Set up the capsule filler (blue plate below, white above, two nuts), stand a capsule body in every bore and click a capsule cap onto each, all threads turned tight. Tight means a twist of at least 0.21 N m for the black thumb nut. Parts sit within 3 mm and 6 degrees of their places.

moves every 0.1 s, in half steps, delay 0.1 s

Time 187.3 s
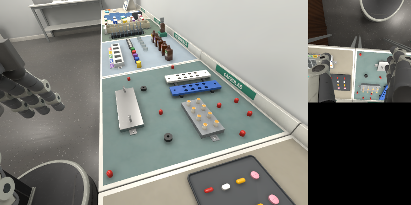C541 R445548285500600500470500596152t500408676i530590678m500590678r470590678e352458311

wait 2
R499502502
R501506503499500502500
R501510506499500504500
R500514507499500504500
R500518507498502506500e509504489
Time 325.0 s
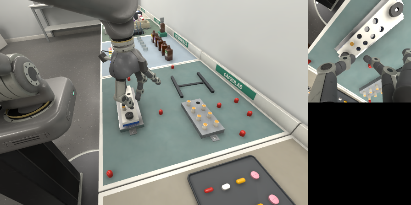C541 R480581350500600500550500586021t500477676i530617663m500521678r470620661e422480277

R597500514i500504497r500503497e569510529
R597500514r500504496e567514530
R599500513e567520530
R599500513e565522532
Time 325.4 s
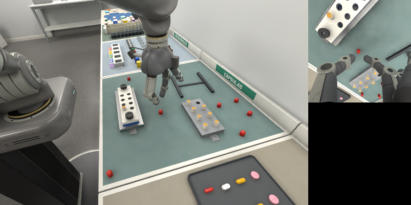C541 R502581353499600500550501586022t500476676i530625657m500521678r470621661e438482284

R598502512e563526532
R589508511e558528532
R559526508e543528519
R527540503e527524503
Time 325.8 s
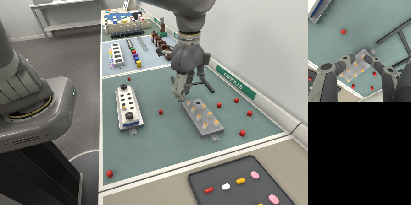C541 R523581356499600500551501586022t500476676i530625657m500521678r470621660e453488291

R507538500
R500528500
R497514501
hold
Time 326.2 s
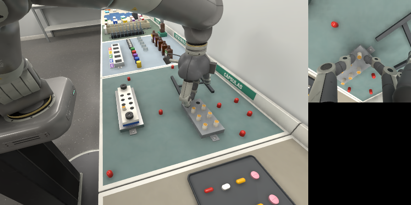C541 R527589356500600500551500586022t500476676i530625657m500521678r470621660e458492292

R500500500
hold
Rt500503500m500496500r500504497
R500502500t500504500m500495500
R500504500t500504500m500495500
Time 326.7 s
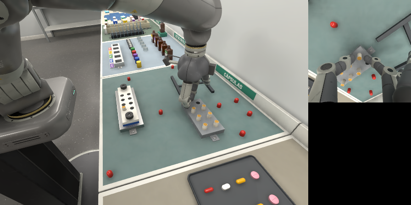C541 R527590356500600500550500586022t500477676i530625657m500521678r470621660e458492292

Rt500504500m500495500
Rt500504500m500495500
Rt500504500m500495500
Rt500499500m500499499
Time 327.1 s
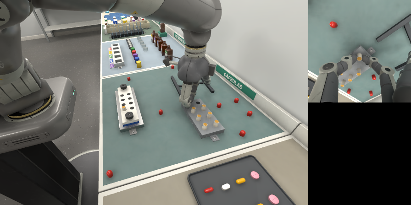C541 R527590356500600500550500586010t500481676i530625657m500515678r470625657e458493292

Rt500502499i500498502m500494497r500498502
R500496500t500506497i500493506m500490495r500493506
R500478500t500508497m500488495
R496456499t500508497i500492506r500492506
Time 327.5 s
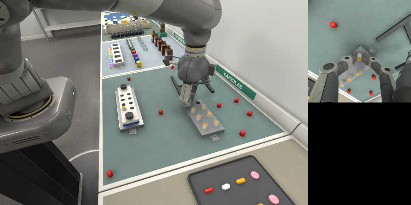C541 R527590356500600500550500586008t500482675i530623659m500513677r470623659e458493292

R479440498i500492506r500492506e471472497
R462436496i500492506r500492506
R433458492i500492505r500492505
R408486490i500492505r500492505e435470471
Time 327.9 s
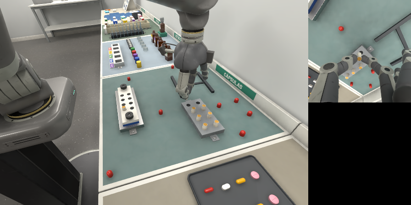C541 R522578356501600500550500586007t500483675i530613666m500513677r470613667e451486291

R398500490i500492505r500492505e432478465
R400502488i500492505r500492505e433480467
R397502489i500492504r500493504e430482468
R397500489e429488470
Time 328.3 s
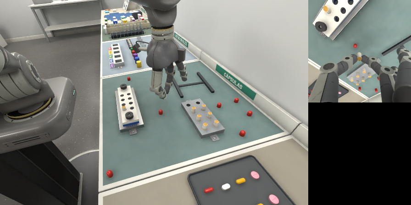C541 R504576354501600500550500586007t500483675i530605672m500513677r470604672e436480284

R400500488e429494470
R406504490i500496502r500498501e436500470
R431516492
R460526495
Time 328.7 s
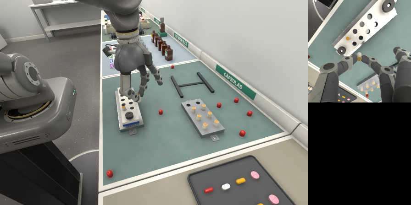C541 R481576351501600500550500586007t500483675i530598675m500513677r470599675e419478277

R484520499
hold
hold
hold
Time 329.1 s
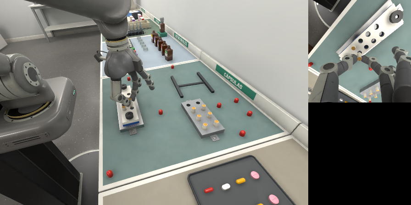C541 R473580350500600500550500586007t500483675i530595677m500513677r470598675e417479276

R502504501
R504508501
R503514499
R500520500
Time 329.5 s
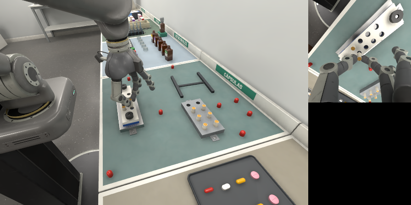C541 R474581351500600500550500586007t500483675i530595677m500513677r470598675e418479276

R499518502
R500514500
R498510499
R498508499
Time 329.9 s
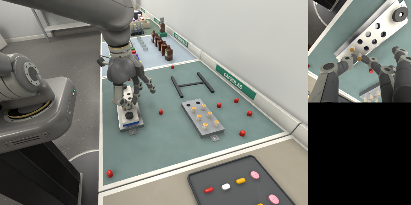C541 R474585351500600500550500586007t500483675i530595677m500513677r470598675e420480276

R500506500
hold
hold
hold
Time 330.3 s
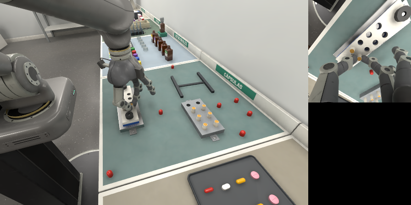C541 R474587350500600500551500586007t500483675i530595677m500513677r470598675e421480276

hold
hold
hold
hold
